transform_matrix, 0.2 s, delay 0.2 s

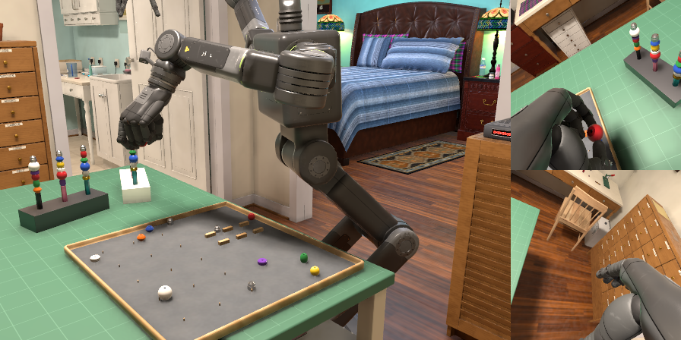R 417 -370 479, 0 0 -100, 100 0 0, 96, tips 15 -12 123, 21 106 124, 4 106 125, -13 107 122, -28 104 102. L 452 291 176, -8 -20 -98, -87 -47 17, 8, tips 18 -29 107, 18 -62 108, 7 -43 68, -10 -41 60, -21 -41 55. Base. Camera 479 1350 423, -24 -93 -28, -97 26 -1
right matrix: 0.000 1.000 0.003 0.417 1.000 0.000 0.001 -0.370 0.001 0.003 -1.000 0.479; gripper: 0.096; thumb: 0.015 -0.012 0.123; index: 0.021 0.106 0.124; middle: 0.004 0.106 0.125; ring: -0.013 0.107 0.122; little: -0.028 0.104 0.102
left matrix: 0.492 -0.868 -0.076 0.452 -0.860 -0.469 -0.203 0.291 0.140 0.165 -0.976 0.176; gripper: 0.008; thumb: 0.018 -0.029 0.107; index: 0.018 -0.062 0.108; middle: 0.007 -0.043 0.068; ring: -0.010 -0.041 0.060; little: -0.021 -0.041 0.055
base: 0.000 0.000 0.000

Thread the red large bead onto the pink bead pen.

left matrix: 0.213 -0.974 -0.077 0.478 -0.968 -0.200 -0.152 0.207 0.132 0.107 -0.985 0.189; gripper: 0.006; thumb: 0.017 -0.030 0.105; index: 0.018 -0.059 0.107
